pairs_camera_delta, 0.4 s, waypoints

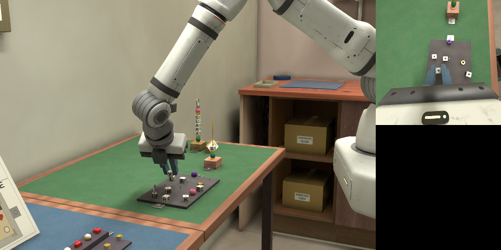R -45 115 1200, 16 68 71, 96 5 -26, 14. Base. Camera 430, -2 -98 -22

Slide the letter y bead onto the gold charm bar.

position x=+64 y=-121 z=+79 rotation rx=+0.4 ry=+5.9 rz=+1.2 grip=-2 | base forward=+0 left=+0 turn_left=+0.0
